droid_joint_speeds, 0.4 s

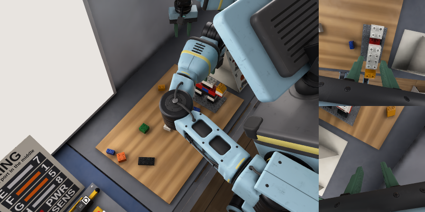R joints 126 24 -87 57 91 -96 -98, 662 -219 936, 0 1 -100, 75 66 1, 41. L joints 120 -6 -83 78 -93 96 78, 464 -116 896, 0 -1 -100, -10 -99 1, 38. Torso joints 346. Base. Camera 153 535 1741, 37 -41 -83, -79 -61 -6

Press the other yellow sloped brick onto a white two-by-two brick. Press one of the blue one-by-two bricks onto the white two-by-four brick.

[0.00, 0.00, 0.00, 0.00, 0.00, 0.00, 0.00, 0.63, 0.10, 0.24, 0.10, 0.15, 0.11, 0.12, -0.77, 0.77, 0.000, 0.000, 0.000, 0.000]
